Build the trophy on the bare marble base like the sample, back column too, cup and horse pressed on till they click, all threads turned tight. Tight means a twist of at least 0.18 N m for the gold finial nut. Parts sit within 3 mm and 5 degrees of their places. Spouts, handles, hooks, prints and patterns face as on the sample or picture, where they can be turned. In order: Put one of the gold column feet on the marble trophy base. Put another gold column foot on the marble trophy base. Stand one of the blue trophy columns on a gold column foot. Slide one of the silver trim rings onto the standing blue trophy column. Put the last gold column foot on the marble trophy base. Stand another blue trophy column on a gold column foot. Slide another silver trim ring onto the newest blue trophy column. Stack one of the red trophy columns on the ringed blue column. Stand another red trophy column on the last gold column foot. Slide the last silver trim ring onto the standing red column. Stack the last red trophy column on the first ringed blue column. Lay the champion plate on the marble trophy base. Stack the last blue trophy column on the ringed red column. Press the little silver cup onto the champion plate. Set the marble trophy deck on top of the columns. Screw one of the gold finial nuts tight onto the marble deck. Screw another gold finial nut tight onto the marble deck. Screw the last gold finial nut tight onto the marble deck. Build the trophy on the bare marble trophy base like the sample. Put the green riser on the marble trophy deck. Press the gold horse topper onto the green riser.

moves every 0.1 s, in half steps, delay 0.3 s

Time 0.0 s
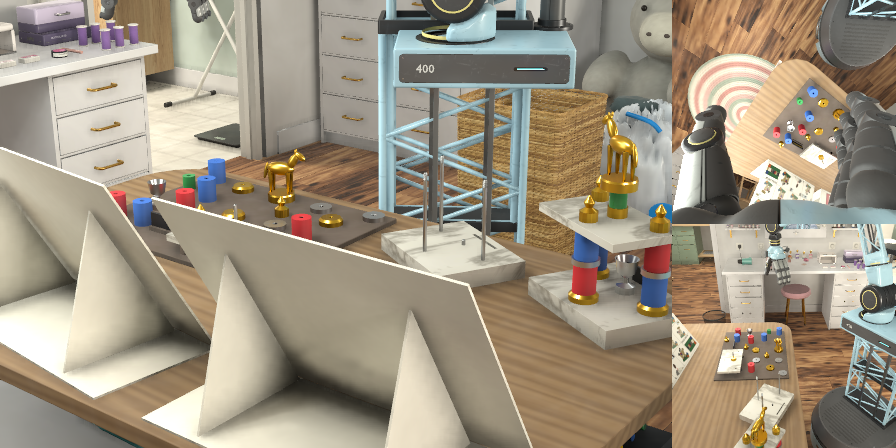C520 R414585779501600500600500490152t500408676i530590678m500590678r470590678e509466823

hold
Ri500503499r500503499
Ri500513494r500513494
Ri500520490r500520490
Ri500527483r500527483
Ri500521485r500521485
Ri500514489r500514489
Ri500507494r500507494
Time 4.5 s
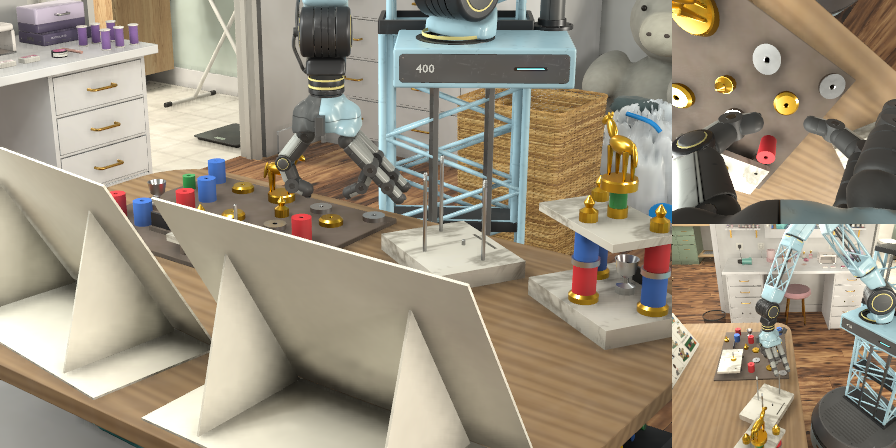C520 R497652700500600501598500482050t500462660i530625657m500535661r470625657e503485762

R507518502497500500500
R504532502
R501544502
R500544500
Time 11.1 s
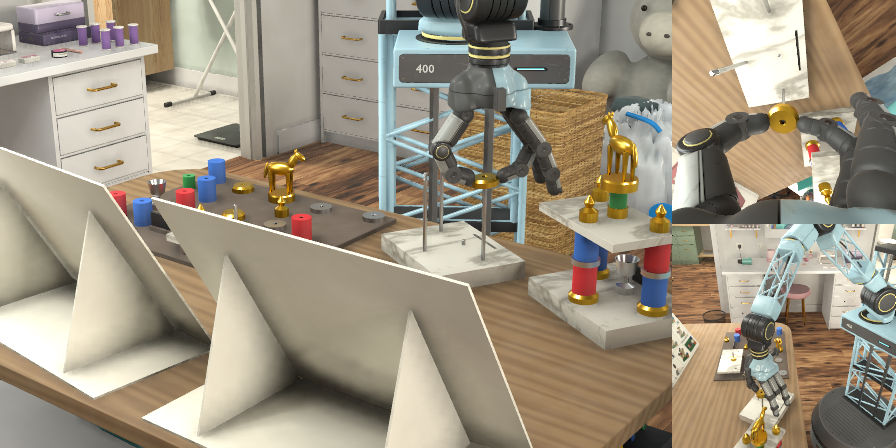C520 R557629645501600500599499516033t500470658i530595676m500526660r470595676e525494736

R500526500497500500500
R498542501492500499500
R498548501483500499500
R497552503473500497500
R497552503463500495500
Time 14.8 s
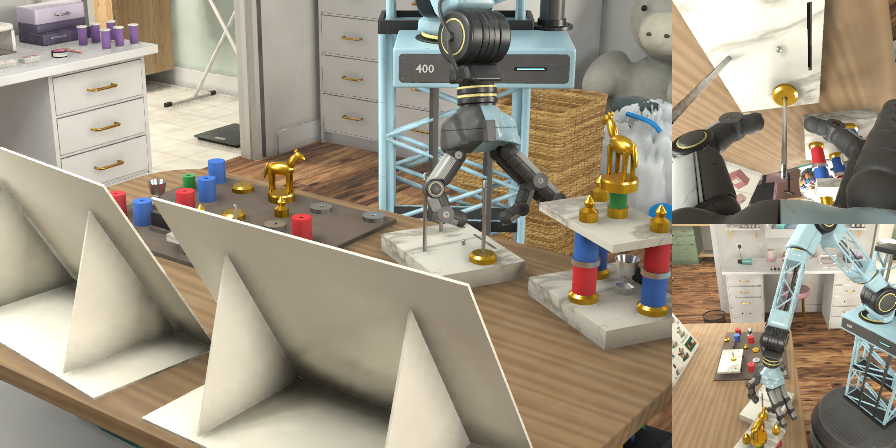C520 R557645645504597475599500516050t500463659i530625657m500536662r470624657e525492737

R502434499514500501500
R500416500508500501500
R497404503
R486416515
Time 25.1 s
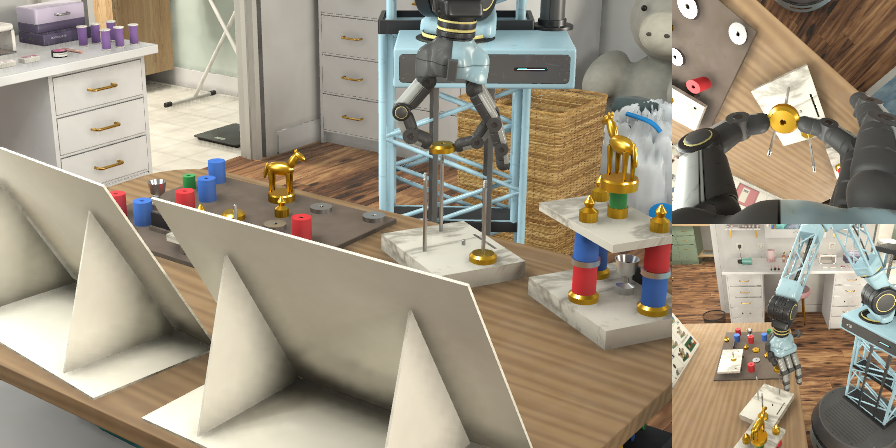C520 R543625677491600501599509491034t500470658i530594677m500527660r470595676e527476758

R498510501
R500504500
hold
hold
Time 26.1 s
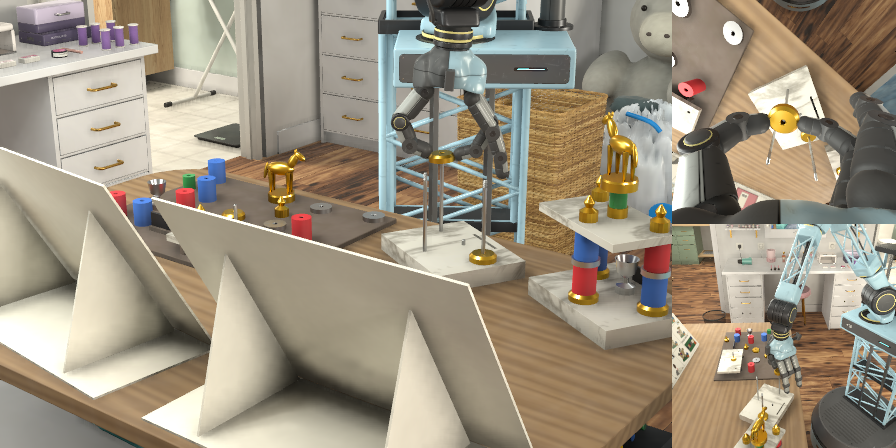C520 R543629677493600501599507490034t500470658i530594677m500527660r470595676e525478756

R497548503473500500500
R497546503469500501500e533490498
R498534501473498500500
R498518501484498500500
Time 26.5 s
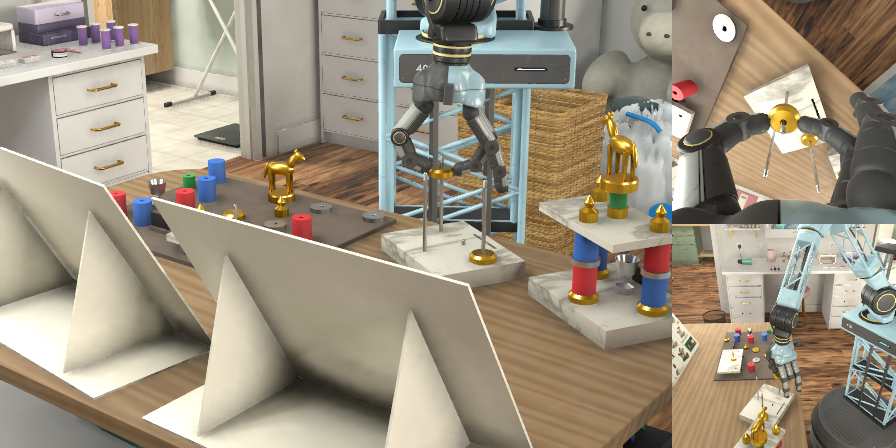C520 R543636677493600495599506490034t500471658i530594677m500528661r470595676e526479754

R498508501492500499500
R498506501494500500500
R498506501494500500500
R498508501494500500500
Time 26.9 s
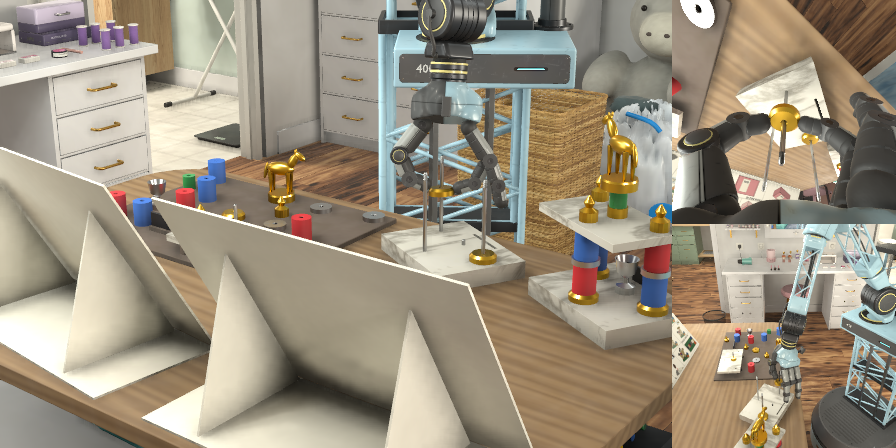C520 R543643677494597478599504490034t500471658i530594677m500528661r470595676e532478753

R498510501496500501500
R498508501496500501500
R498506501493500501500
R498506501
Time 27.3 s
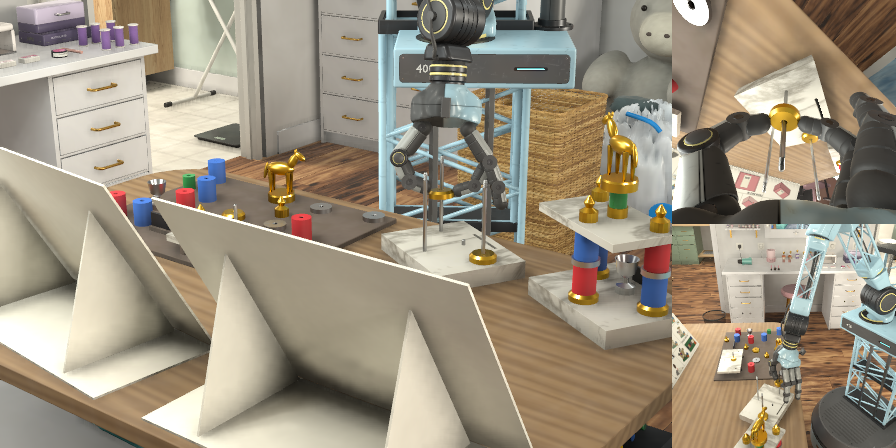C520 R543645677494596474599503489034t500471658i530594677m500528661r470595676e536477753

R501510502494500500500
R500512503494500500500
R501510502494500500500t500511495m500480491
R501506502496500501500
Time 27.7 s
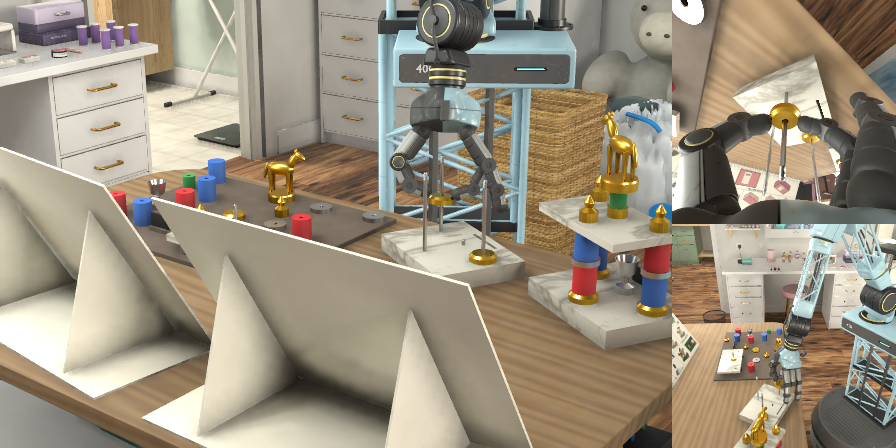C520 R543646677494595470599503489032t500472657i530594677m500527661r470595676e544477751

R501504502493500501500
R503508503
R504514505493500501500e589518480
R501512502493500501500e595522481
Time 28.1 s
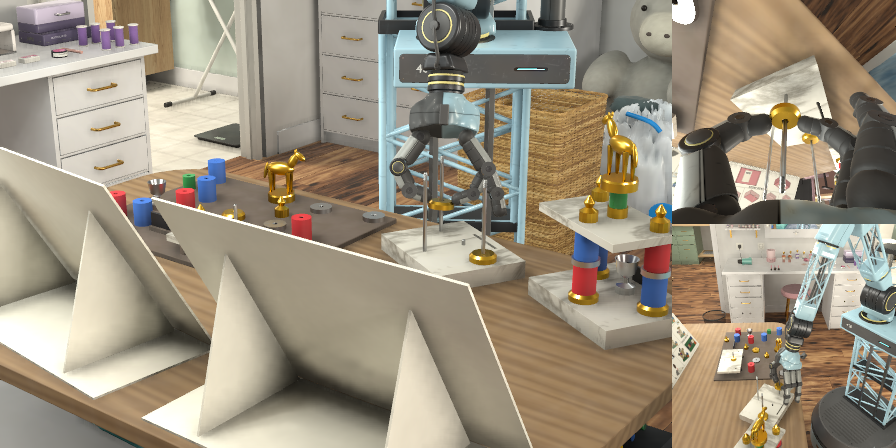C520 R543649678495594467599502489032t500473657i530594677m500527661r470595676e556477748

R502504499491500502500e590522485
R502504499491500502500
R502508499491500502500
R502510499491500502500
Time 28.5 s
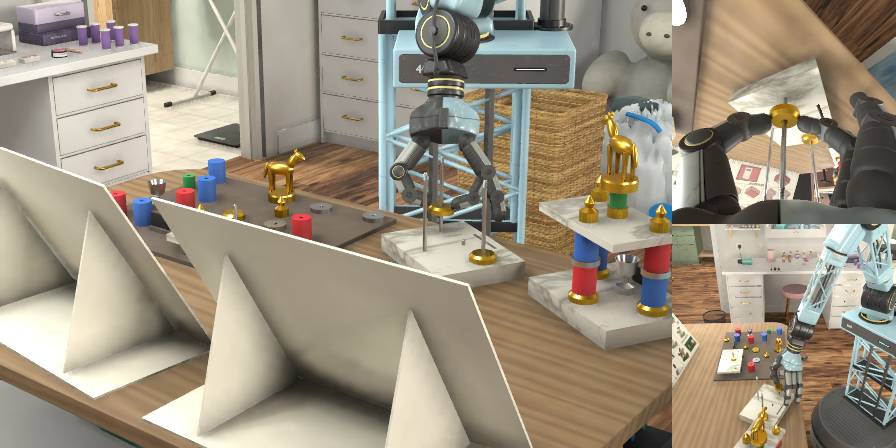C520 R543651678495593463599502489031t500472657i530594677m500527661r470595676e572481745

R500516497491500502500e540528478
R500530497491500502500e540540467
R500538497493500501500t500506497m500489495e538548461
R500532497t500501500m500499500e529538469
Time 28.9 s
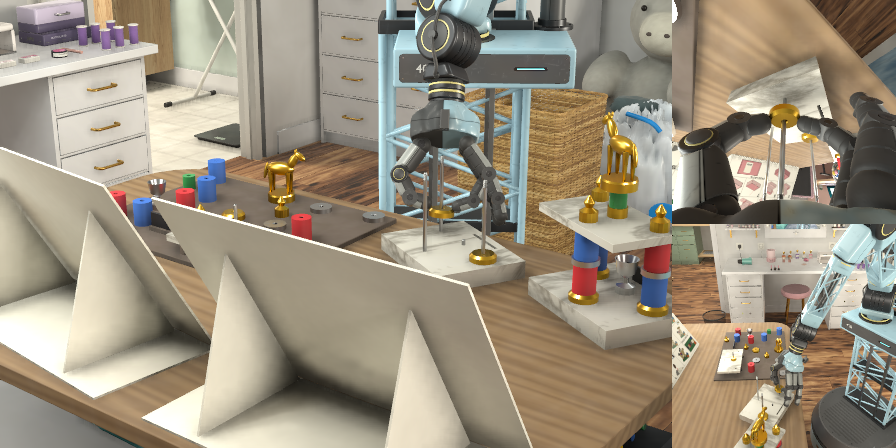C520 R543652678494590458599502489031t500472658i530594677m500527661r470595676e584485743

R499518498t500499500m500501500e515522481
Re505508493
R500500500t500498500m500502500
Rt500498500m500502500
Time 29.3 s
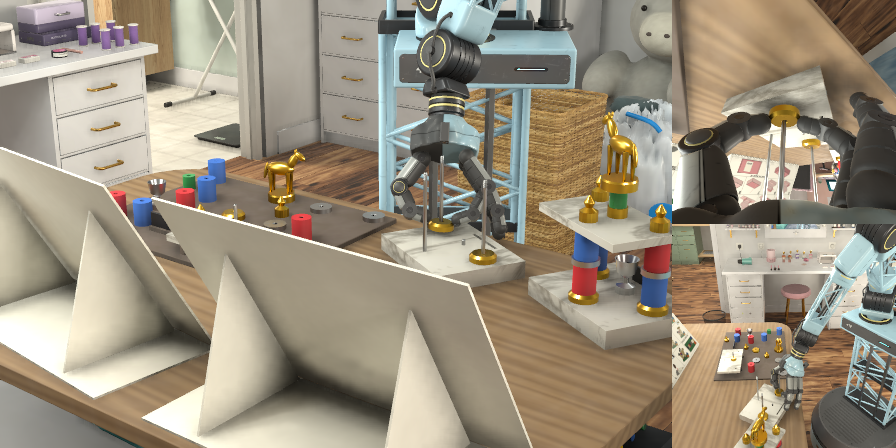C520 R543658678493588453599502489032t500472658i530594677m500527661r470595676e591492736

Rt500495500m500505500
Rt500492501i500515492m500507500r500514493
Ri500520489m500506501r500517491
Ri500519488m500504500r500517490
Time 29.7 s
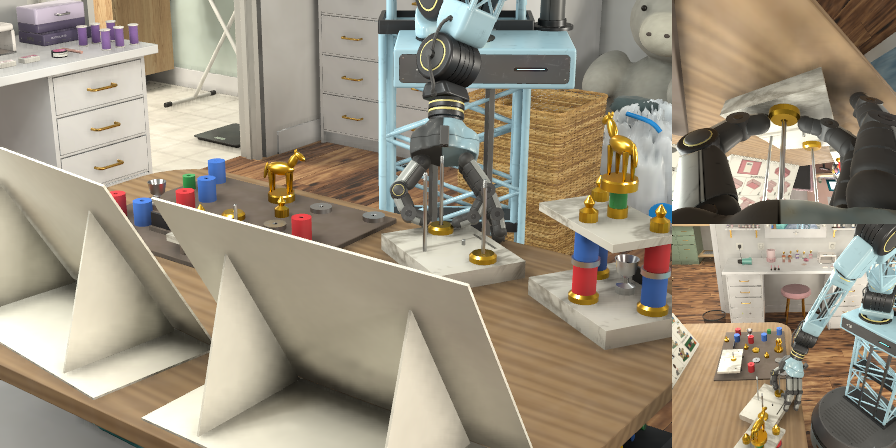C520 R543659677493588453599502489035t500470658i530594677m500528661r470595676e591493736

Rt500498501i500515489r500516489
R501494502i500511491r500513490
R500482503i500508493r500509493
R500470503504500499500i500505496
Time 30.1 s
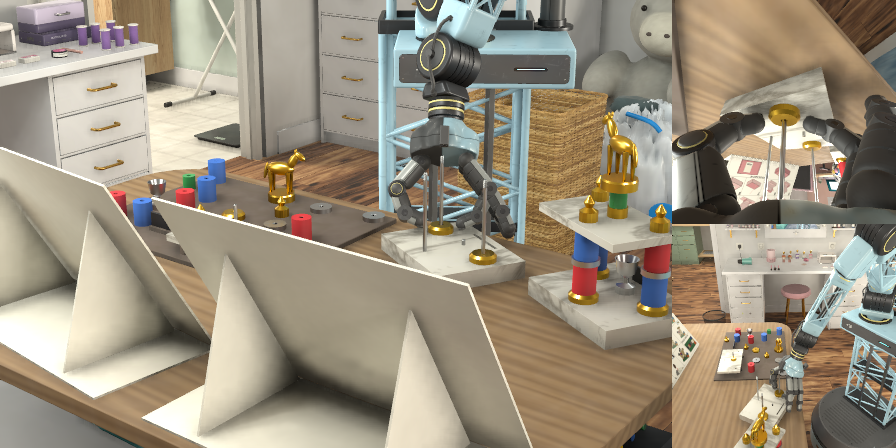C520 R543659677493588453599502489047t500464658i530610669m500534661r470608669e592493736

R500464503511500498500r500502498e439448540
R498464501516500497500r500501499e424446543
R501480504516500497500e427462529
R502494506513500497500
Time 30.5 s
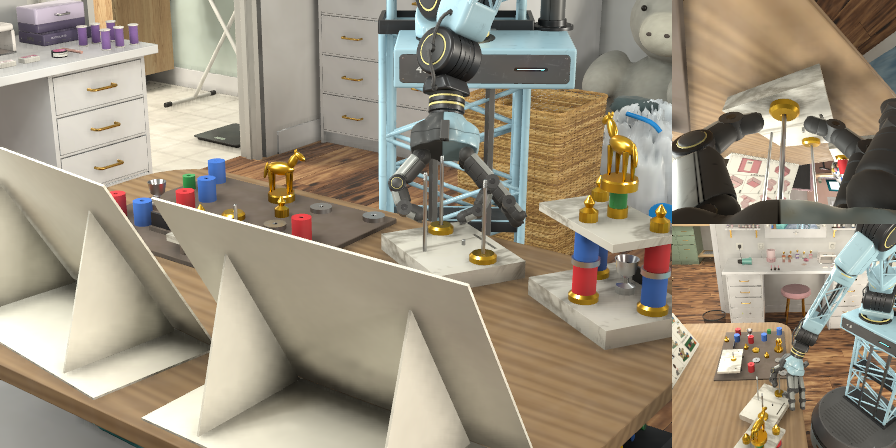C520 R543656678493588454599502489050t500463659i530622658m500536661r470623658e589489739

R502500506509500498500
R501496504507500499500
R502492499
R496488493503500500500e450486512
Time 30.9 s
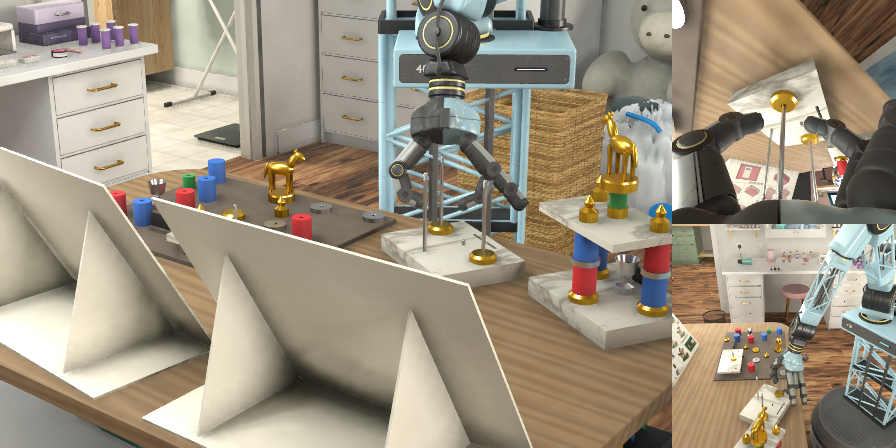C520 R544651679495593463599502489050t500463659i530625657m500536661r470625657e575481745

R493488492e448488514
R493492492501500502500e440492510
R493502495503500503500
R496504498504502502500
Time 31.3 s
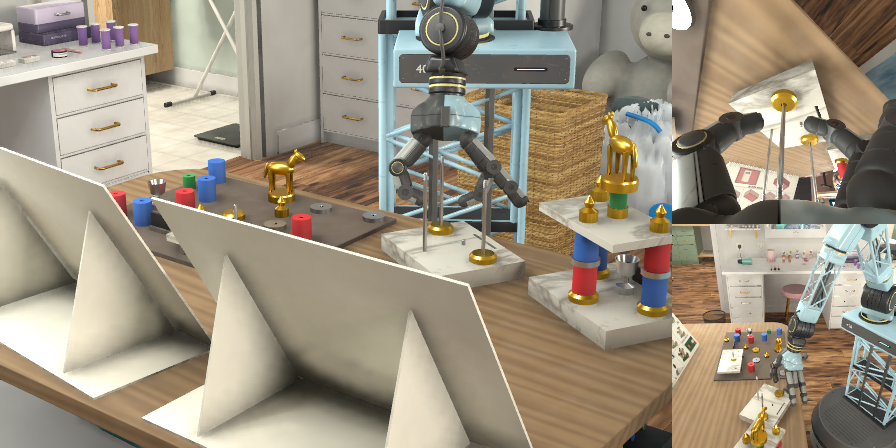C520 R543650679495594466599502490050t500463659i530625657m500536661r470625657e566479747

R500500500506500500500e417500509
R498494501506500500500
R500490503506500498500
R505486503507500496500
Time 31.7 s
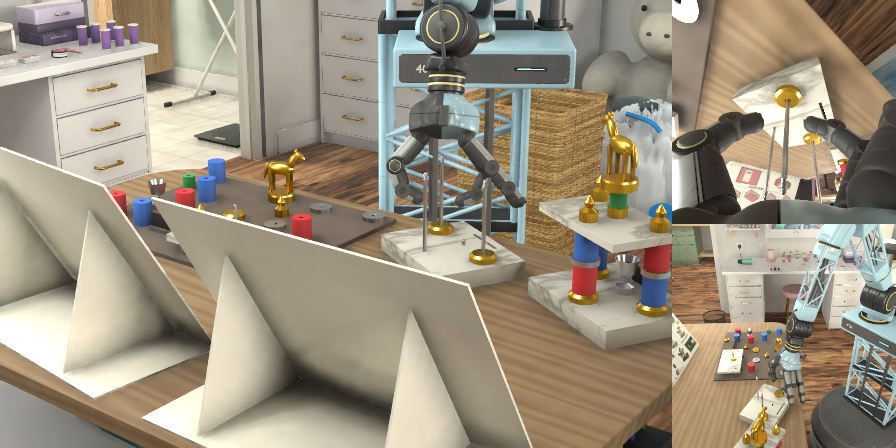C520 R542649677493594468599504489050t500463659i530625657m500536661r470625657e555478748

R501480502510500496500
R500476500514500498500
R500474497520500498500e442508513
R502474499523500499500e456510507
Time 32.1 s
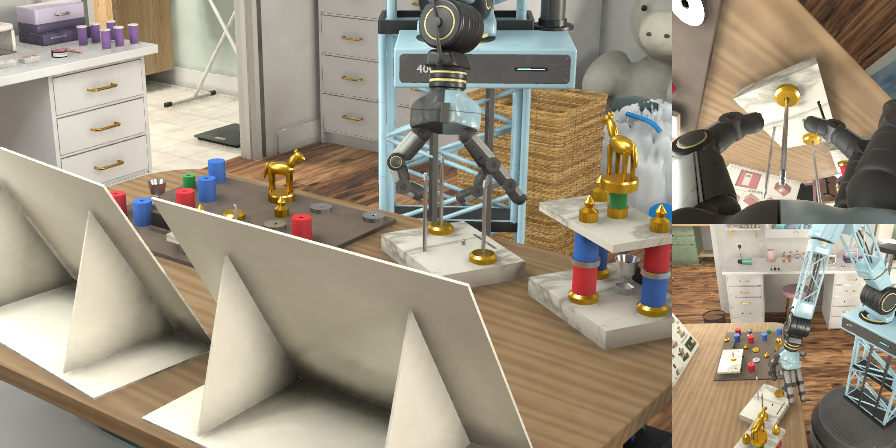C520 R543647677493596471599504489050t500463659i530625657m500536661r470625657e539477751

R503470497526500499500e460514500
R500464497527500500500e463516498
R500454497524500500500
R499446498516500500500t500500499m500499499
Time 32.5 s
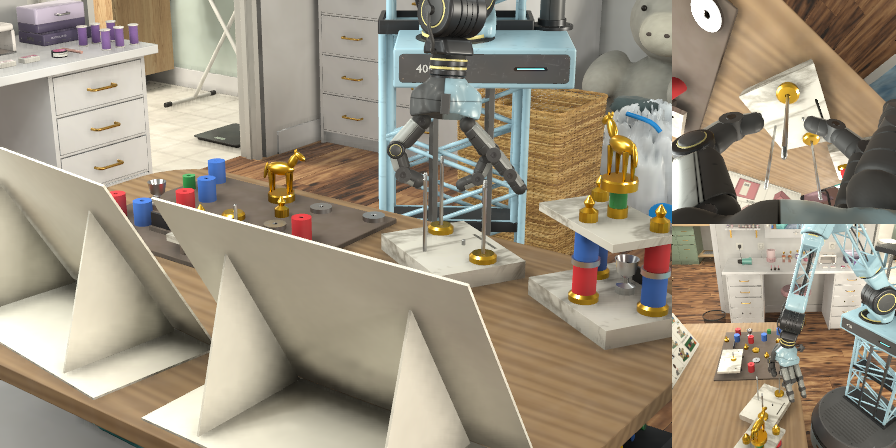C520 R543641678494599484599505490050t500463659i530625657m500536661r470625657e527479754

R490444506508502501500t500504499m500495499
R475444514504504499500i500499501m500494498r500499501
R450450528502508499500t500499500i500501500m500500499r500500499
R425456542500510497500t500501499m500499500r500500499
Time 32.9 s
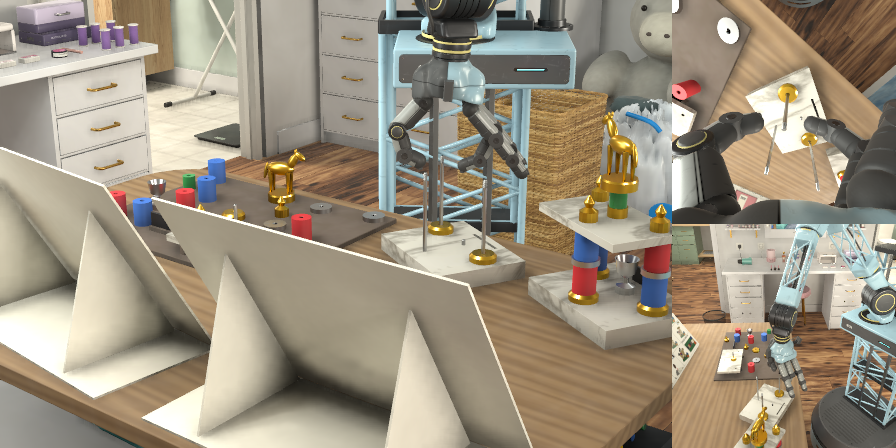C520 R543632678493600499599507491049t500463659i530625657m500535661r470625657e522480756

R412468554500510497500t500504499i500498501m500491497r500499501
R404478558502512499500t500498500i500499500m500500501r500501500
R401494557500512500500t500501500m500501501
R401506557500512500500i500503497
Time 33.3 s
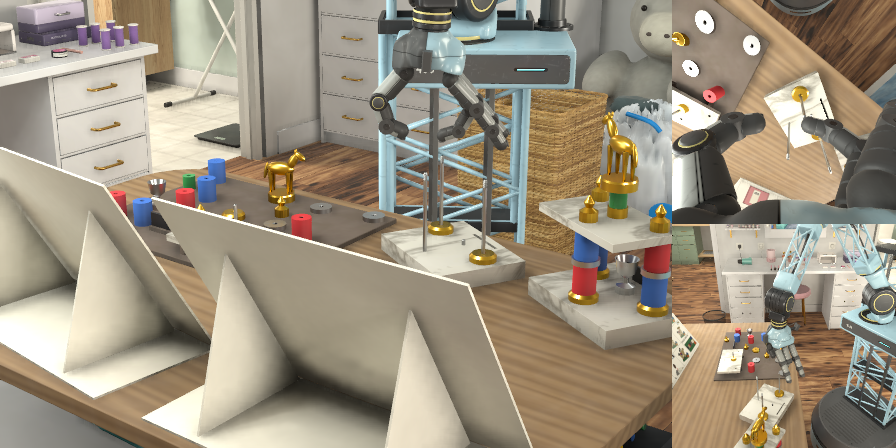C520 R533621683494600501599506486044t500465658i530625656m500532660r470624657e520474767

R401514557502512499500i500503497e468498539
R404518558502514499500i500503497e464502535
R404520558499514498500i500503497
R404520558499512498500i500503497
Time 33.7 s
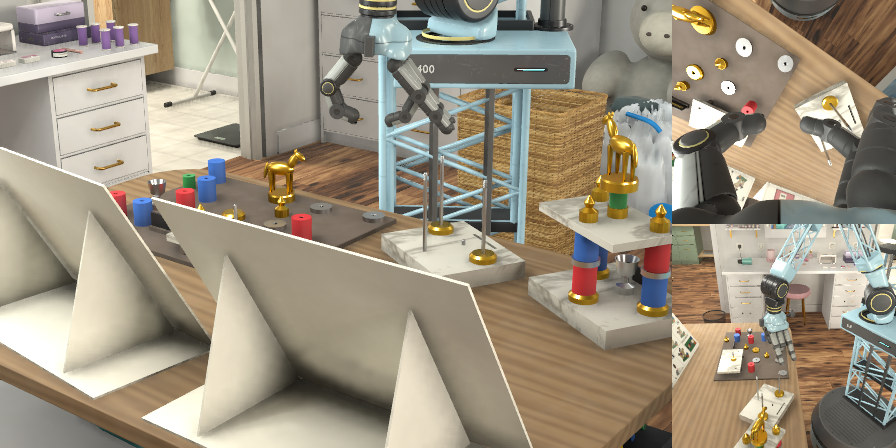C520 R513619694495600501598505478041t500466658i530619662m500530660r470625657e517470779

R403518559500512500500
R401518557500512500500
R404518558500512500500
R403518559500512500500
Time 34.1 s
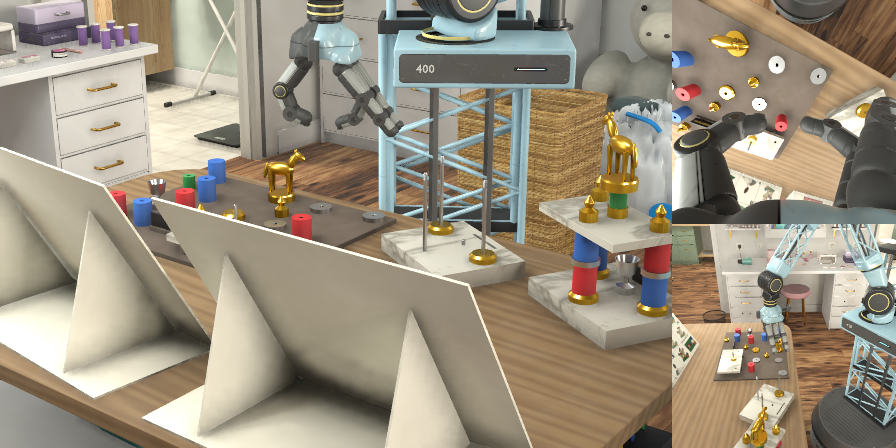C520 R495622704497600501595503470041t500466658i530617663m500531660r470625657e509471786

R403520559500512500500i500506495
R401520557500512500500
R403520556499512498500
R406522556499512498500i500505496e451524532
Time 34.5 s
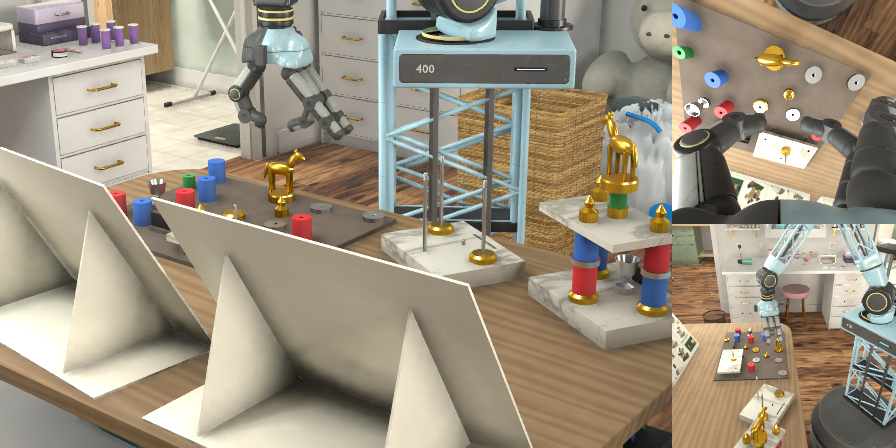C520 R472627718499600501592502461041t500466658i530616665m500531660r470625657e502473792

R415526551500510500500i500505496e453526528
R429532544500508500500i500505496
R451542529500506500500i500504496
R472554517
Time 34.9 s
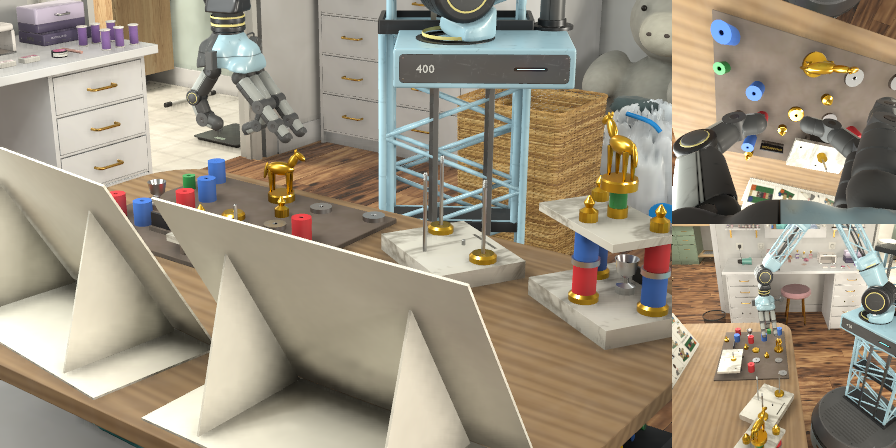C520 R454631728500600501589500454041t500466658i530618663m500531660r470624657e492477798

R490560506500502503500i500503497
R498558501
R503546500
R500534500i500504496
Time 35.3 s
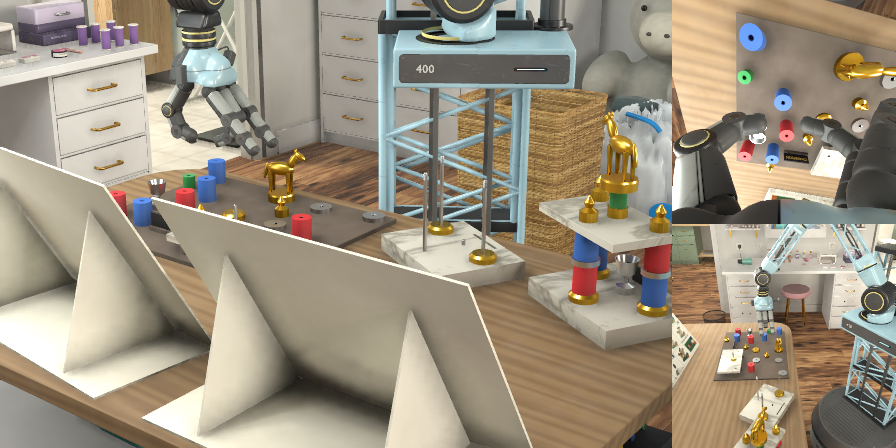C520 R441640736501600500586499450041t500466658i530622660m500531660r470624657e483484800

R500518500i500504496
R500506500
hold
hold
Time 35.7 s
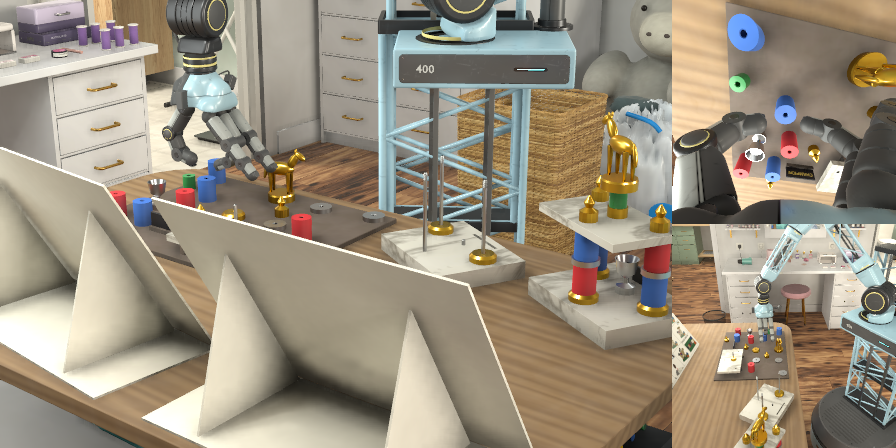C520 R440650736500600500586500449041t500466658i530622659m500531660r470624657e478489796

hold
R500508497
R500518494
R502528493
R502530496t500503500i500503497m500498500
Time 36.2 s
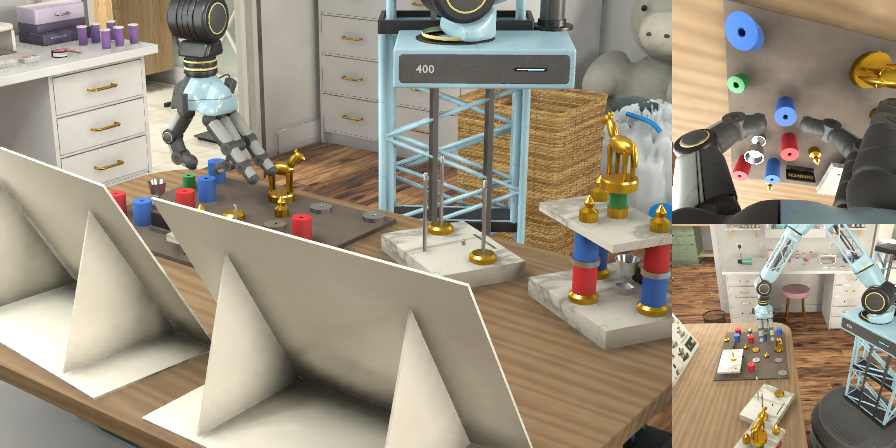C520 R440651736500600500586500449041t500466658i530622659m500531660r470624657e478489795

R500524497t500506500m500495500
R500518500
Rt500504500m500495500
Rt500503500m500495500
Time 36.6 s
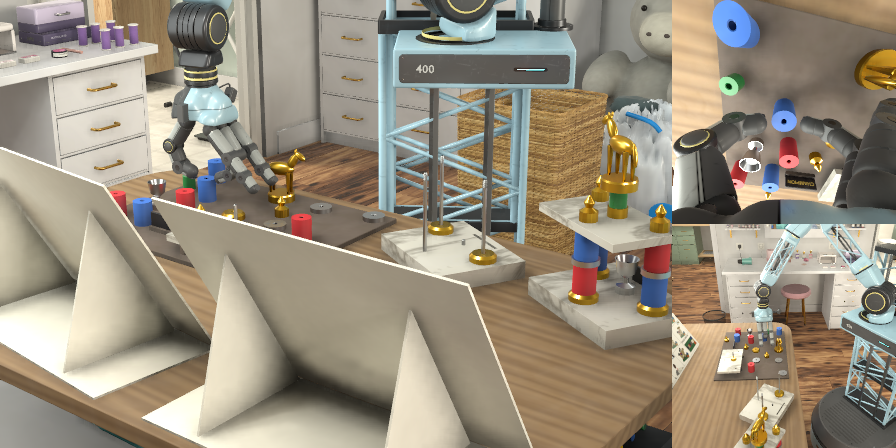C520 R441656735500600500586500449040t500467658i530622660m500530660r470624657e476492793

Rt500498500m500499500
R500500500t500501498i500502498m500495497r500498501
Rt500505497i500498502m500490495r500495505
R500498500t500508496i500494505m500487493r500492507
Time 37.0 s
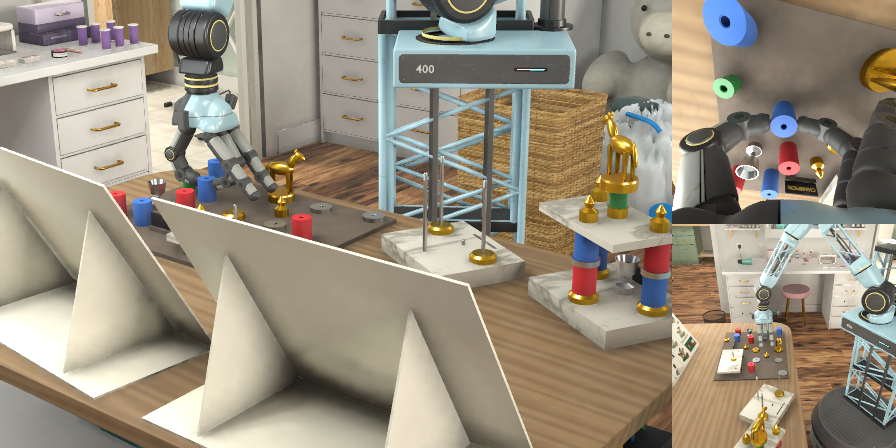C520 R441658735500600500586500449030t500472658i530621660m500525660r470624657e475493791

R500490500i500492506m500488495r500492506
R500480500t500509497i500492506m500487495r500492506
R500468500i500494504r500493505
R500460500i500494504r500492505
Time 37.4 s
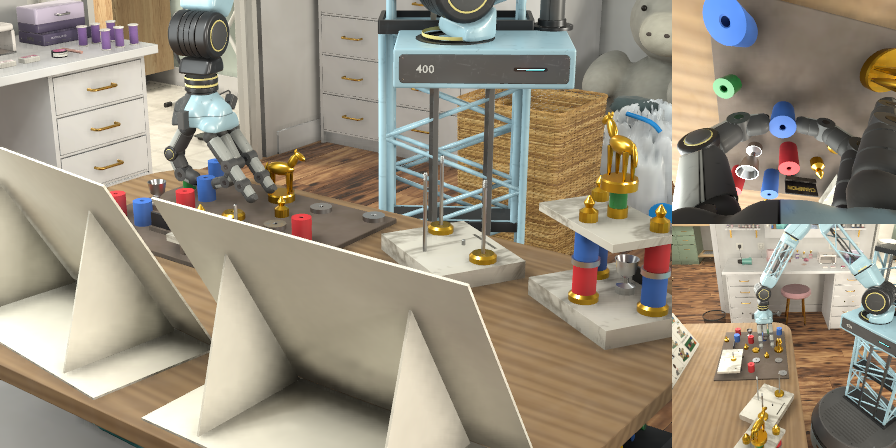C520 R441658735500600500586500449028t500472657i530618663m500523659r470619662e475493791

R502462499i500495503
R502472499i500495503r500495503
Ri500495503r500494503
hold
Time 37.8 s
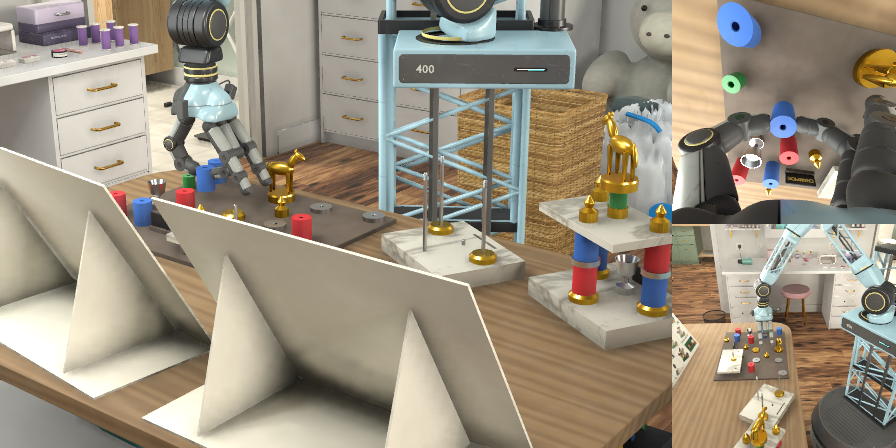C520 R440653735500600500586500449027t500473657i530609669m500523659r470609669e478490794

R500500500i500496502r500495502
Rr500495502
R500496500i500498501r500495502
R500486500i500497501r500496502
